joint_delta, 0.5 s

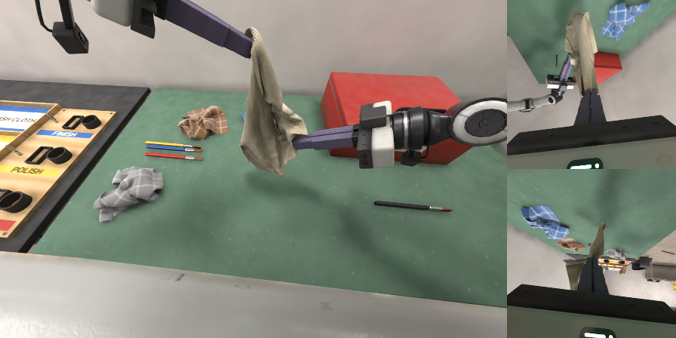R joints 75 67 -79 123 112 -35 -33, 437 -70 974, 25 83 -50, -96 28 0, 2. L joints 110 60 -81 120 112 -48 0, 451 55 1159, 38 -77 -51, 90 44 1, 2. Torso joints 310. Base. Head 6 54. Camera 143 7 1268, 58 6 -81, 10 -99 0

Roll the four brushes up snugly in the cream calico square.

R515549567475632367393498 L453524534463617421324498 B500500500
